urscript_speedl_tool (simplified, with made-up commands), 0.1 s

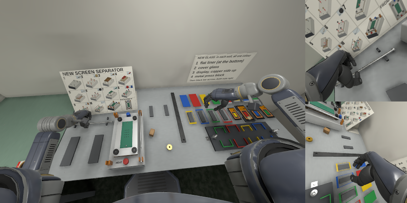R 318 450 318, 0 100 0, -83 0 56, 28, tips 15 25 124, 24 68 125, 6 68 125, -10 41 66, -22 39 59. L -404 593 302, 0 100 1, 8 1 -100, 10, tips 17 -27 106, 18 -62 107, 6 -43 74, -10 -40 66, -21 -39 59. Base. Head -6 52. Camera 623, 0 78 62, 100 0 0

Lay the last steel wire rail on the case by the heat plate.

right: speedl(in_tool([0.000, 0.000, 0.000, 0.00, 0.00, 0.00]), a=5)
right: rq_move(181)
right: set_thumb([0.000, 0.000, 0.000])
right: set_index([0.000, 0.000, 0.000])
right: set_middle([0.000, 0.000, 0.000])
right: set_ring([0.000, 0.000, 0.000])
right: set_little([0.000, 0.000, 0.000])
left: speedl(in_tool([0.000, 0.000, 0.000, 0.00, 0.00, 0.00]), a=5)
left: rq_move(229)
left: set_thumb([0.001, -0.030, -0.001])
left: set_index([0.000, 0.000, 0.000])
left: set_middle([0.000, 0.000, 0.000])
left: set_ring([0.000, 0.000, 0.000])
left: set_little([0.000, 0.000, 0.000])
set_base([0.000, 0.000, 0.00])
set_head([0.00, 0.00])
